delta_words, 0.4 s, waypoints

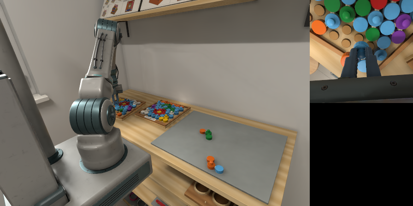R -300 435 1018, -1 100 -1, 98 1 19, 13. Base. Camera 524, -4 41 91, 100 9 0

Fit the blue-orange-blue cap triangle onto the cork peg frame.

R left 94 down 4 away 58 tipaway 1 ccw 33 close 13 B500500500
